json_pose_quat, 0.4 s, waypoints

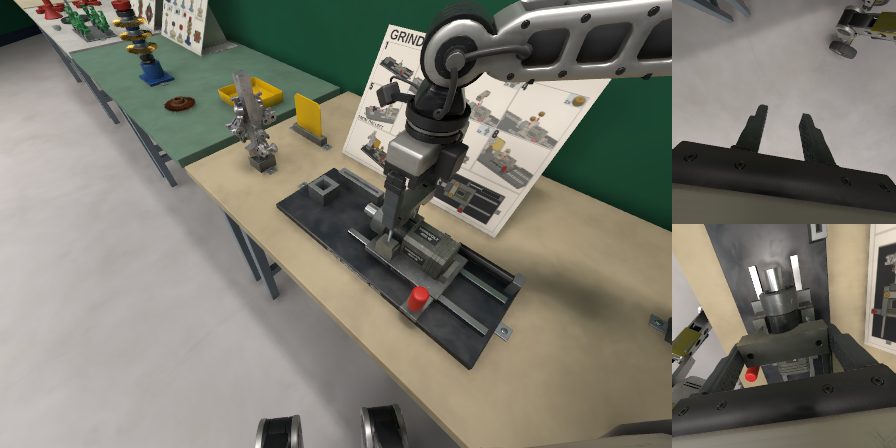R 399 -149 143, -1 0 -100, 65 -76 0, 96. L 360 410 259, 0 0 -100, -98 -18 0, 40. Base. Head -5 50. Camera 117 -7 439, 64 -6 -77, -9 -100 0
{"right": {"position": [0.399, -0.149, 0.143], "rotation": [0.001, -0.939, -0.344, 0.004], "gripper": 0.096}, "left": {"position": [0.360, 0.410, 0.259], "rotation": [0.002, 0.767, -0.642, 0.000], "gripper": 0.040}, "base": [0.000, 0.000, 0.000], "head": [-0.093, 0.872]}

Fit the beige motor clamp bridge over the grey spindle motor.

{"right": {"position": [0.400, -0.149, 0.123], "rotation": [-0.001, -0.939, -0.344, 0.000], "gripper": 0.085}, "head": [-0.090, 0.872]}
